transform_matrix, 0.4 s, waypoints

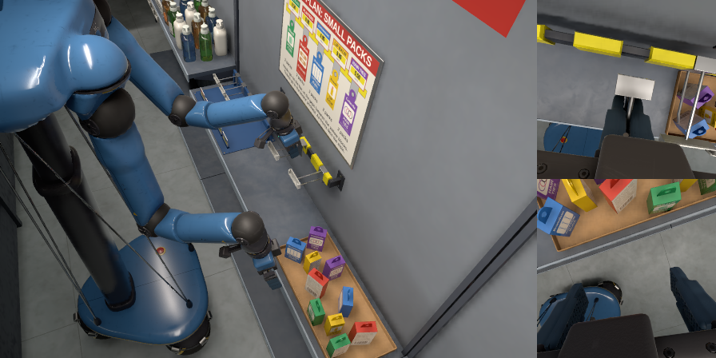R 377 -459 987, 29 -3 -96, -10 -99 0, 94. L 570 -138 1062, 33 2 -94, 5 -100 0, 8. Base. Camera 141 -951 1988, 26 60 -76, 94 -35 4
right matrix: 0.952 -0.101 0.287 0.377 -0.097 -0.995 -0.029 -0.459 0.289 0.000 -0.957 0.987; gripper: 0.094
left matrix: 0.941 0.046 0.334 0.570 0.044 -0.999 0.015 -0.138 0.334 0.000 -0.942 1.062; gripper: 0.008
base: 0.000 0.000 0.000

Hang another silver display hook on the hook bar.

left matrix: 0.944 0.046 0.327 0.600 0.045 -0.999 0.011 -0.137 0.327 0.004 -0.945 1.062; gripper: 0.000
